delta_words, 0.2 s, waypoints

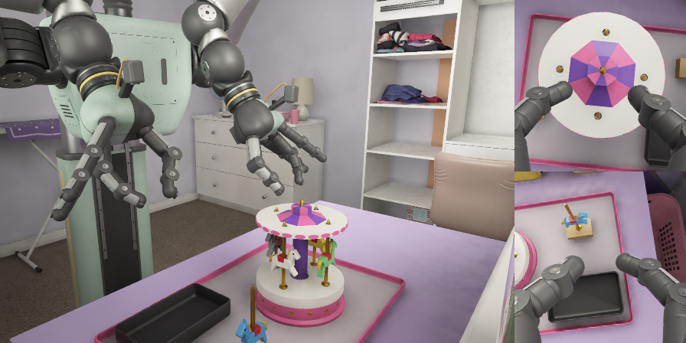R -130 128 445, 48 77 -42, -67 1 -74, 26, tips 0 -23 145, 23 101 131, 0 21 147, -23 101 131. L 51 157 606, 47 82 -31, -59 3 -81, 46, tips 0 33 145, 23 -102 129, 0 -31 146, -23 -103 129. Camera 373, 0 23 97, 100 0 0

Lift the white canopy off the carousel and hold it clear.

R away 1 tipaway 0 close 1t500499500i500502498m500500500r500502498 L left 1 near 4 tipaway 1 cw 2 tipright 1 close 1t500500500i500500500m500500500r500500500
